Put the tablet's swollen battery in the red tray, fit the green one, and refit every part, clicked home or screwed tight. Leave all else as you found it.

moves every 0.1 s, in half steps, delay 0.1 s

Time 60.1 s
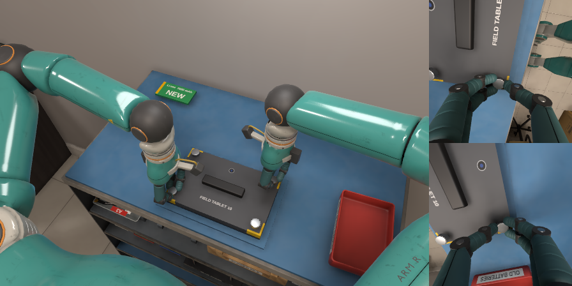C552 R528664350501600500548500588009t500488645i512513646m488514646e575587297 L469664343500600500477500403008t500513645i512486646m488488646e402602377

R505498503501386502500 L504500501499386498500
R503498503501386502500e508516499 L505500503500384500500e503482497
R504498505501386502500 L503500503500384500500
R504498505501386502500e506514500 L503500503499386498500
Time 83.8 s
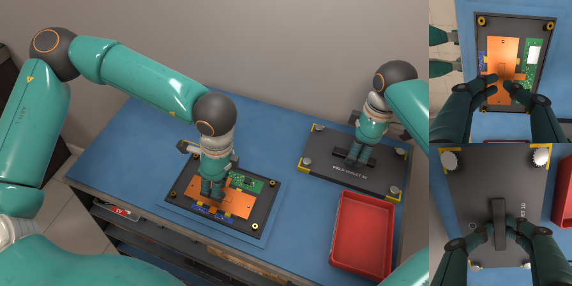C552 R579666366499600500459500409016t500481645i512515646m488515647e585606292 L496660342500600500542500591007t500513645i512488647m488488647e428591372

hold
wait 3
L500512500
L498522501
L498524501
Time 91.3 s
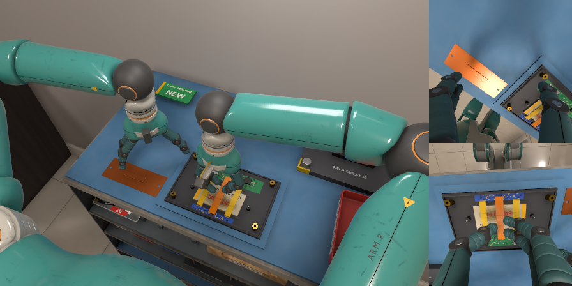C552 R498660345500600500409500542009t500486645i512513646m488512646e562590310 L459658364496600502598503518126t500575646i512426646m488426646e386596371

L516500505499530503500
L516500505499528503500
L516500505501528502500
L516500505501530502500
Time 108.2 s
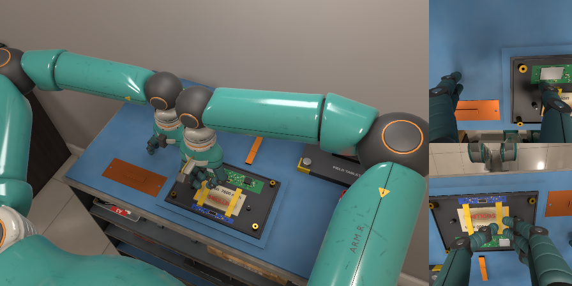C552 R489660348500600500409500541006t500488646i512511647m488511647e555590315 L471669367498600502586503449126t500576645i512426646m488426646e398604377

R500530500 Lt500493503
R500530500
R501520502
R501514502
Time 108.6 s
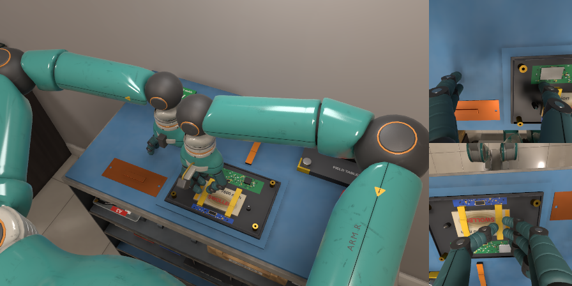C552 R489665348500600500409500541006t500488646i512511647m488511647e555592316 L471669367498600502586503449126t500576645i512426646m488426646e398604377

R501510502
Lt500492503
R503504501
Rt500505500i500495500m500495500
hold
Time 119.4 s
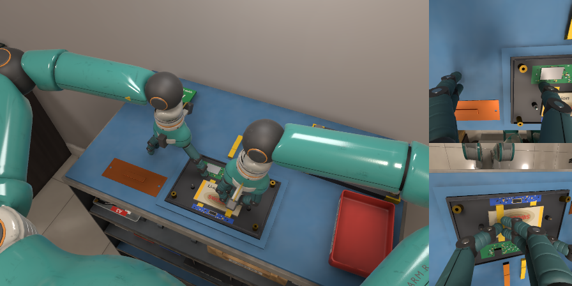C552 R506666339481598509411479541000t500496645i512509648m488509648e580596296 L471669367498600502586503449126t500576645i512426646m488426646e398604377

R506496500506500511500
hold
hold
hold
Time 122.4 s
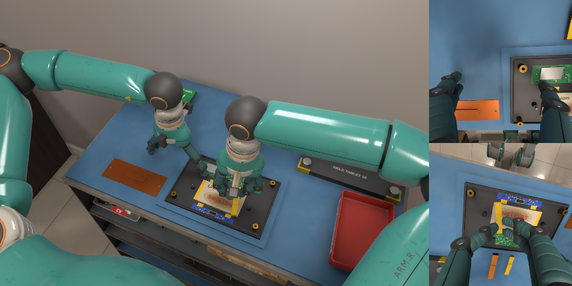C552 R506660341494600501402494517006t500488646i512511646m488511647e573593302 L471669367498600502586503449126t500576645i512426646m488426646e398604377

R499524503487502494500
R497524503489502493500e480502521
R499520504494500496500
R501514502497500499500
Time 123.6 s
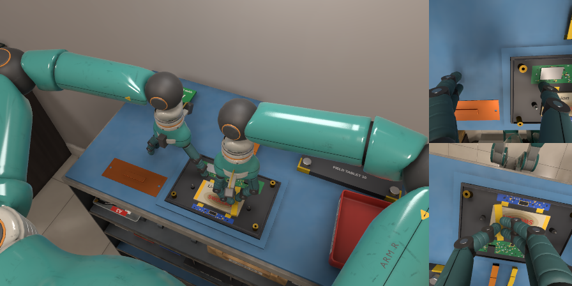C552 R506665341499600494402500519000t500493646i512506646m488506647e569595307 L471669367498600502586503449126t500576645i512426646m488426646e398604377

Rt500508496i500495497m500494497
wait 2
R501500502
R501496502
R501490502
R503484501
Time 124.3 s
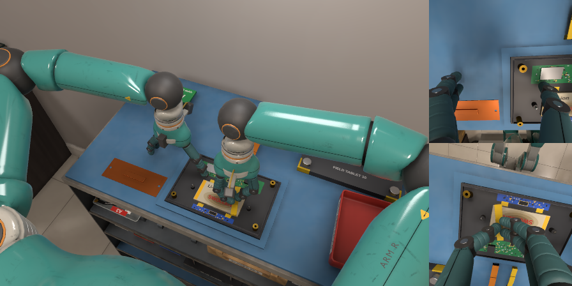C552 R506665341499600493402500519000t500493645i512506646m488506647e569595307 L471669367498600502586503449126t500576645i512426646m488426646e398604377

R503482501
R501480502
R501486502
R501494502
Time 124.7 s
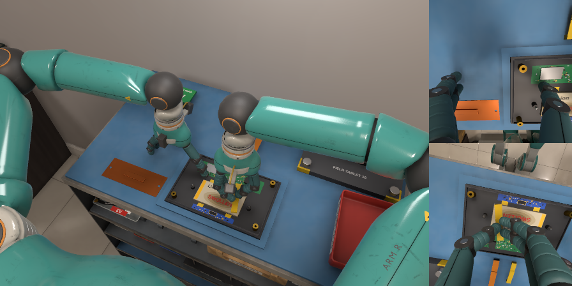C552 R506661341498600493402500519000t500493645i512506646m488506647e569593306 L471669367498600502586503449126t500576645i512426646m488426646e398604377

hold
hold
hold
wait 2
R517500520502504499500 L498510501
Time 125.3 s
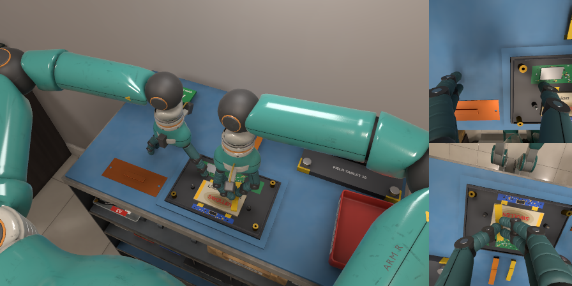C552 R506660341498600494402500519000t500493645i512506646m488506647e569593306 L471669367498600502586503449126t500576645i512426646m488426646e398604377

R534500541502510499500t500507497i500495498 L498502501t500492501i500505500m500505500
R552500563504516499500t500506497e507504496 L498492501t500487500i500513500m500513500
R563500578506518498500i500496499m500495498e504504499 L496486501i500512500m500512500
R570498585506520498500e501510504 L498484501t500490500i500512500m500511500
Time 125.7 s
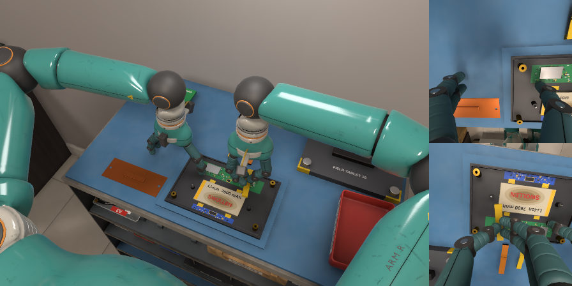C552 R515660352499600496404500527000t500493645i512506646m488506647e570594305 L471667368495600503586506449114t500567646i512435647m488435647e399603377

R571502584504520499500e497514509 L500484500t500493500i500512500m500512500
R558510569504518499500 L499474504i500512500m500512500
R542522552506514498500 L496464514501494502500t500495499i500512500m500512500
R522532529 L491472539502468499500t500494499i500512500m500512500e489482493
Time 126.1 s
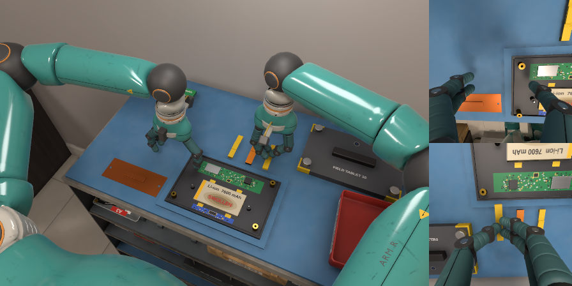C552 R529661369499600499409500541000t500493645i512506647m488506647e570597307 L471662368494600504586508450092t500558646i512449647m488449647e400601376

R508538510 L489484563501440497500t500492500i500512500m500512500
R501528502 L484494585501420496500t500491500i500512500m500512500
R500516500 L482500599502410493500t500491500i500505500m500505500
R500510500 L479502604502408493500t500491500i500505500m500505500
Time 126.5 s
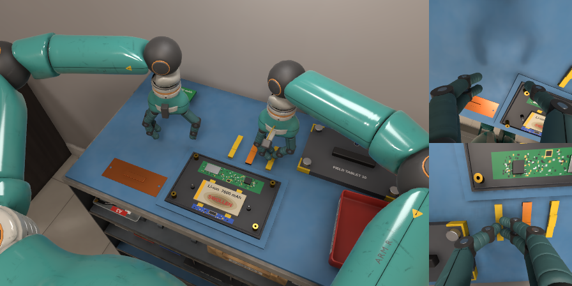C552 R531668371500600500409500542000t500493645i512506647m488506647e570601308 L468659384494600502600506496069t500549646i512462647m488462647e397599375

R499506498 L480502601502410493500t500491500m500503500e496500499
R499506498 L483502592502420493500t500490500
L487500576500434494500t500498500i500503500m500503500
L488502554501452496500t500498500i500501500m500501500
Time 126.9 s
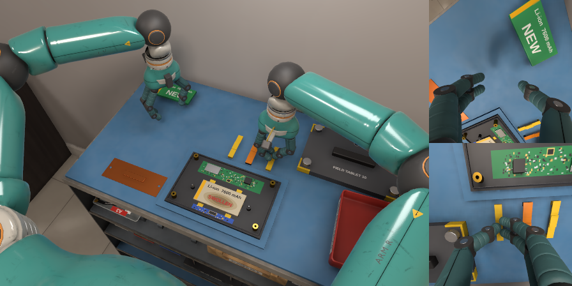C552 R531668371500600501409500542000t500493645i512506647m488506647e570601308 L464659405499600500582501558056t500538646i512465647m488465647e395600375

L493500536501468497500t500498500i500502500m500502500
L497500518502484499500t500494499i500504499m500504499
Lt500499500i500501500m500501500
Lt500499500i500499500m500499500
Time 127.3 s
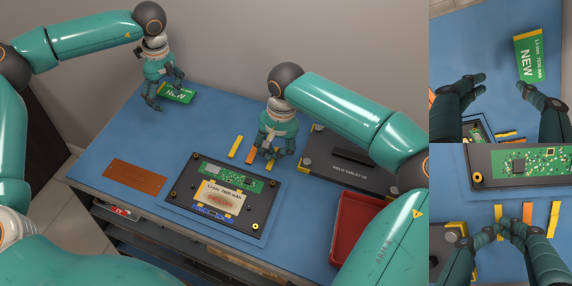C552 R531668371500600501409500542000t500493645i512506647m488506647e570601308 L463660411500600500568500573050t500535645i512468646m488468646e396601376

hold
Rt500505498m500496498 L502500506500498500500
R500504500t500503499i500499499m500498499 L504500524500490500500
R500502500t500498500i500503500m500503500 L508502544498478501500
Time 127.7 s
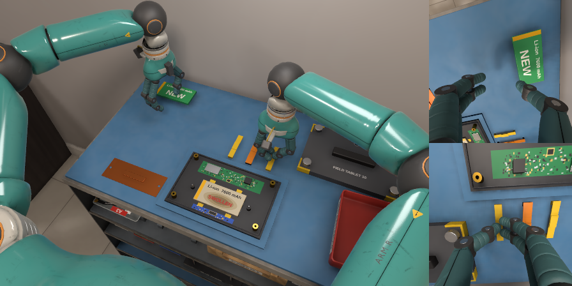C552 R531668371500600501409500542000t500493645i512506647m488506647e570601308 L463659412500600500567500574051t500535645i512467646m488467647e397601376

Rt500494500i500506500m500506500 L511504566498468501500
R500498500t500495500i500505500m500505500 L512504576498464501500
R499480498t500486500i500511500m500512500 L509508560500472500500
R497460497500498500500t500480500i500518500m500518500 L505510536500482500500
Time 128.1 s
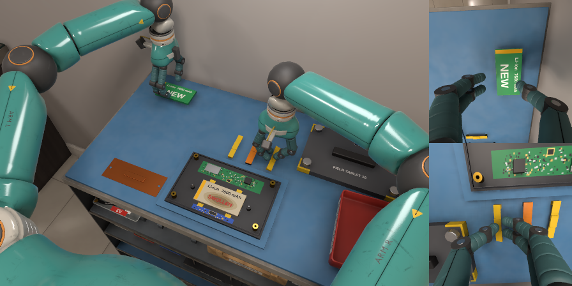C552 R531668371500600500409500542005t500488645i512511646m488510646e570601309 L465660427500600498548501588051t500535645i512467646m488467647e407604377

R486458488500482500500t500476500i500524500m500524500e494474496 L502508518
R474468479500464500500t500481500i500521500m500521500 L500504506502496499500
R465482471500452500500
R460496467500444500500
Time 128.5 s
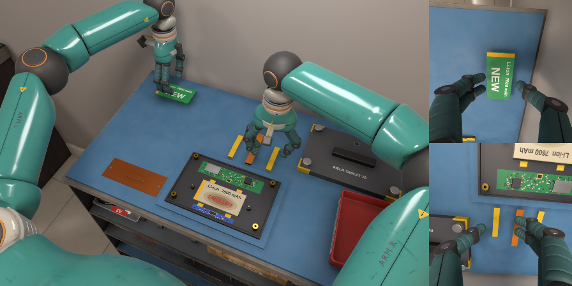C552 R527660368500600501403500524053t500464645i512534647m488534647e570597307 L465662430500600499542501591051t500535645i512467646m488467647e412605378

R457500466499440503500 L501500502
R455500464499440503500e497500503
R455500464500440500500e495498504
R455500464500440500500e492498507
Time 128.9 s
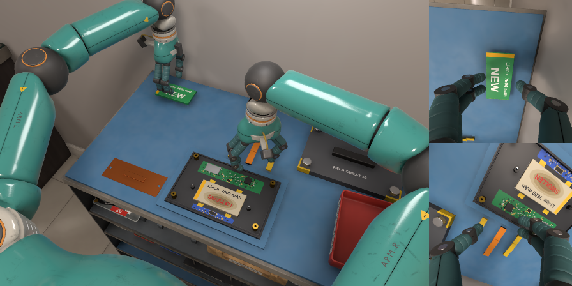C552 R517659360499600500402499479059t500461645i512537646m488538646e570597307 L466662430500600499542501591051t500535645i512467646m488467647e412605378

R457500466499442503500e492498507
R457500466499442503500
R457500464500440500500
R457500466500440500500
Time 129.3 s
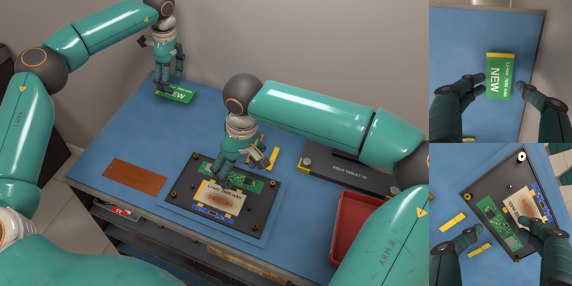C552 R507659352499600499422499438059t500461645i512538646m488538646e568596309 L466662430500600499542501591051t500535645i512467646m488467647e412605378

R460500467499444503500
R463500470499450503500e487500511
R474506479500466500500
R486510490500484500500
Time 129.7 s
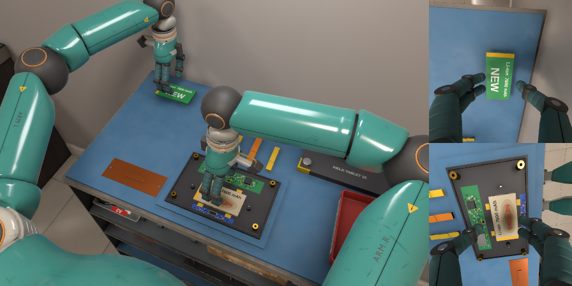C552 R499660345499600499453499412059t500461645i512538646m488538646e565597311 L466662430500600499542501591051t500535645i512467646m488467647e412605378

R494508496500492500500
R497504499
hold
hold
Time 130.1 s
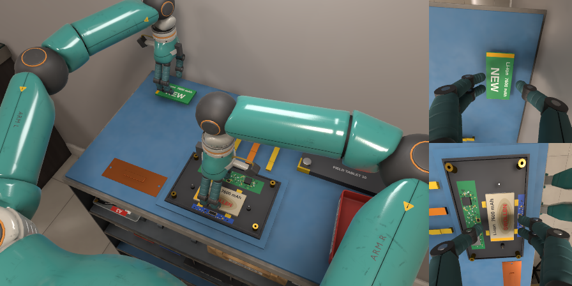C552 R497661344500600499458499409059t500461645i512538646m488538646e564598312 L466662430500600499542501591051t500535645i512467646m488467647e412605378

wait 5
R500498500
hold
hold
hold
R500512500t500505500i500495500m500495500
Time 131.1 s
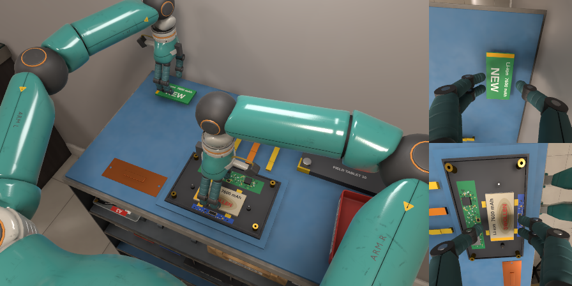C552 R497661344500600499458499409059t500461645i512538646m488538646e564598312 L466662430500600499542501591051t500535645i512467646m488467647e412605378

R500522500
R499524498t500505500i500495500m500495500
R499520498i500498500m500498500
R500514500t500506499i500496499m500496499
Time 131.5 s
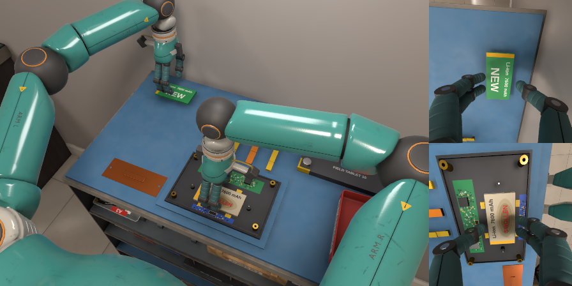C552 R497664344500600499458499409051t500465645i512533646m488534646e564600313 L466662430500600499542501591051t500535645i512467646m488467647e412605378

R500508500t500502500i500499500m500499500
R500506500t500500501
Rt500498501
hold
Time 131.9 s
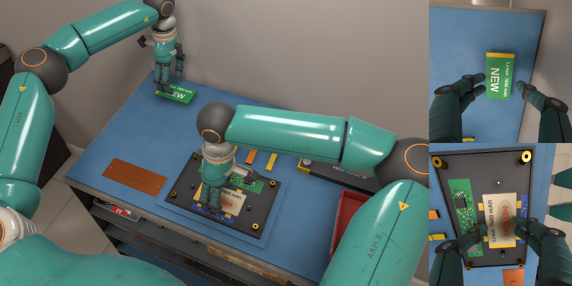C552 R497667344500600499458499409046t500468645i512532646m488532646e564601313 L466662430500600499542501591051t500535645i512467646m488467647e412605378

Rt500505500i500496500m500496500
Ri500495500m500495500
Rt500506500
Rt500506500i500500501m500495500
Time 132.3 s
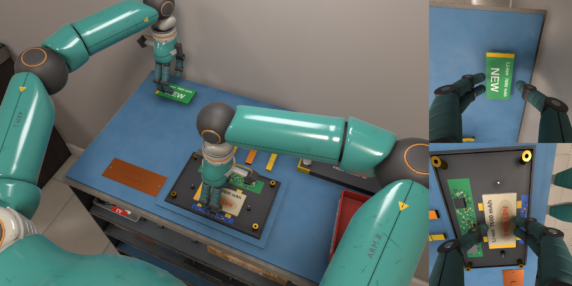C552 R497667344500600499458499409041t500471646i512529646m488529646e564601313 L466662430500600499542501591051t500535645i512467646m488467647e412605378

Rt500506500i500501500m500501500
Rt500506500
Rt500501500i500499500m500499500
Rt500504498i500496499m500496499
Rt500507498i500493499m500493499
Rt500509497i500492498m500491498
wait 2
R500498500
R500494500
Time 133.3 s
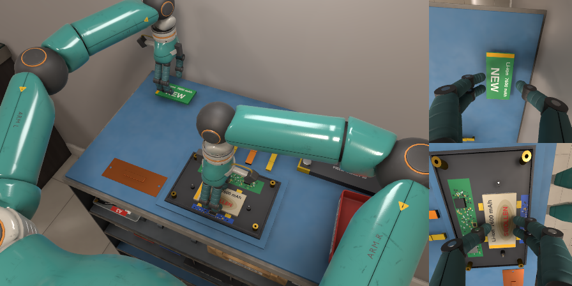C552 R497667344500600499458499409037t500476646i512529647m488529647e564601313 L466662430500600499542501591051t500535645i512467646m488467647e412605378

R500488500
R502482499
R508470498501500502500
R518460496501504502500
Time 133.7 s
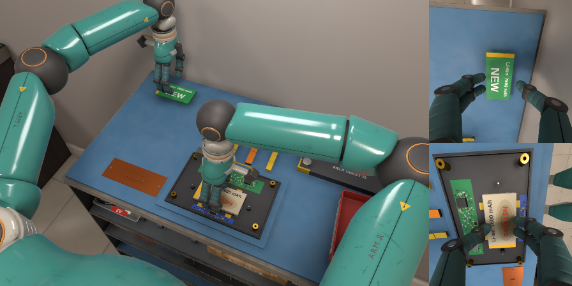C552 R498665344500600499458499409037t500476646i512529647m488529647e564600313 L466662430500600499542501591051t500535645i512467646m488467647e412605378

R546468487498526501500e534476462
R579484477497550499500e554480440
R597494468499562498500e568490423
R605498466499564498500e570496412
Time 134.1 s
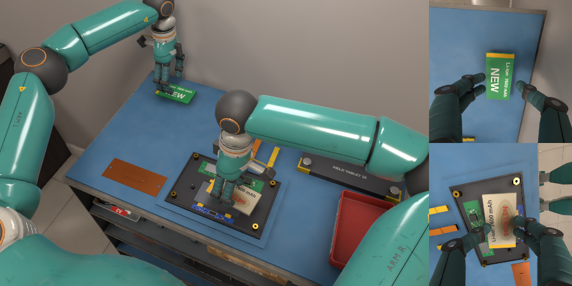C552 R508658341499600498441498420037t500476646i512529647m488529647e572596304 L465662430500600499542501591051t500535645i512467646m488467647e412605378

R607500467499564498500e563498408
R607500467499564498500e555500404
R605500468499562498500e547504405
R607500467499564498500e540508403
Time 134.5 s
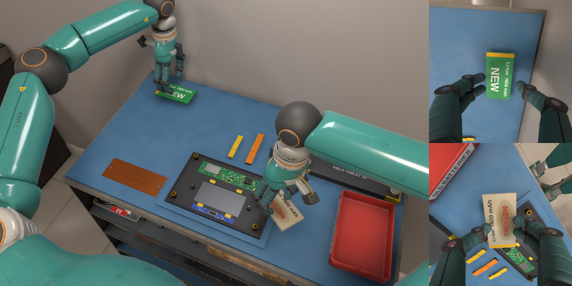C552 R531658334498600499410498457037t500476646i512529647m488529647e587596284 L466662430500600499542501591051t500535645i512467646m488467647e412605378

R607500467499564498500e530508406
R605500466499562498500e522508411
R597498468499558498500e514504420
R586500474499552498500
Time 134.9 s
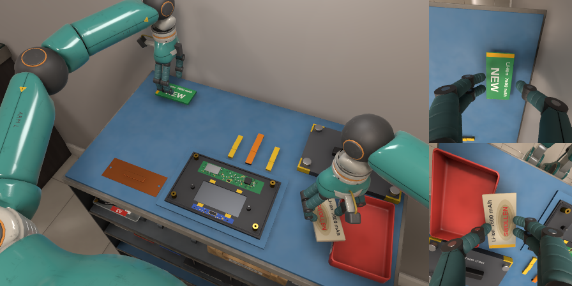C552 R555658326499600500400499505037t500476646i512529647m488529647e594597263 L466662430500600499542501591051t500535645i512467646m488467647e412605378

R563498482500538500500
R538500488498524501500
R519500494499512498500
R510500497499506498500
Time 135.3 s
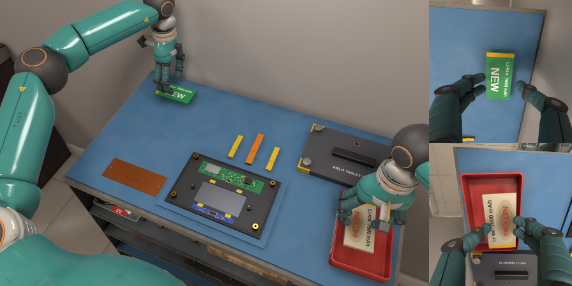C552 R569658321498600500406498535037t500476646i512529647m488529647e595598252 L466662430500600499542501591051t500535645i512467646m488467647e412605378

hold
hold
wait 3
R501502497
R503508495500498500500
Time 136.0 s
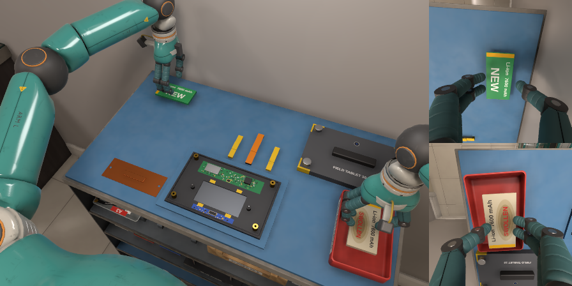C552 R571658321499600500407499538037t500476646i512529647m488529647e595599251 L466662430500600499542501591051t500535645i512467646m488467647e412605378

R504510494
R505510496
R503520497
R499530498
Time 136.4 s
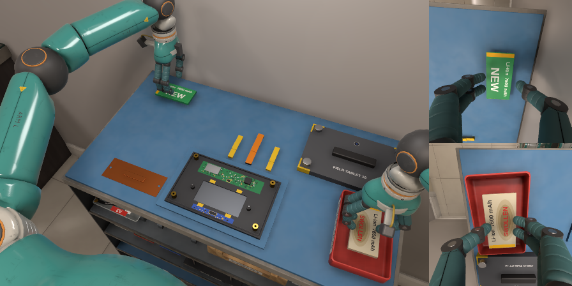C552 R571660320499600500407499537037t500476646i512529647m488529647e595599250 L466662430500600499542501591051t500535645i512467646m488467647e412605378

R499528498
R500520500
R500514500
R500508500
